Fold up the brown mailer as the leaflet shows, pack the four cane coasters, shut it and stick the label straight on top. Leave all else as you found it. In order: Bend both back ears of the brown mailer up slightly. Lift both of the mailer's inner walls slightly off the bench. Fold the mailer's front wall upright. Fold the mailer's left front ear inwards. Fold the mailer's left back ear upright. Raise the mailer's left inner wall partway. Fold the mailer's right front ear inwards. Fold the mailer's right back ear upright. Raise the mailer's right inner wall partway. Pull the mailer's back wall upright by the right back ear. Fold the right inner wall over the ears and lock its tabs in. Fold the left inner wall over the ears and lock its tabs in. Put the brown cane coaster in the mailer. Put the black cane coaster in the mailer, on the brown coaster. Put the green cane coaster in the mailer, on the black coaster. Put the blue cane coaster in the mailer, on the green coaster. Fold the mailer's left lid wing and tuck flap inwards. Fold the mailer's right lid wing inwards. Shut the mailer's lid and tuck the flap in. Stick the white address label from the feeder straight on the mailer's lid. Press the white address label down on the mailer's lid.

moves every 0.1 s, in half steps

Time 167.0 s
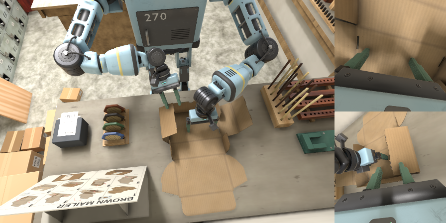C562 R505676351532575442406532489045e411626372 L535704336502599485401500487105e593642393

R432496488498500514505
R401502485498500522500
R399508486498500522500
R416488488499500518500
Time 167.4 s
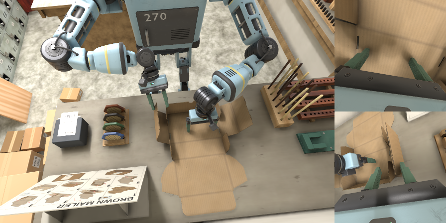C562 R488675349522577441403519488050e399622376 L535704336502599485401500487105e593642393

R438464483503500513484
R485472453518498513500
R527496422535498518500
R549506411541498519500
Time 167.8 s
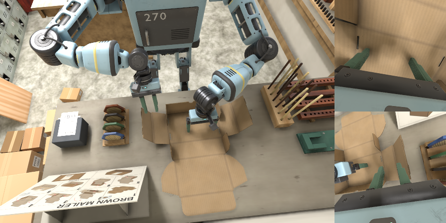C562 R483671340513586451401509489034e399613374 L535704336502599485401500487105e593642393

R548508420538498515500
R542510425534498514500
R536518427526498510500
R535526428521498506500
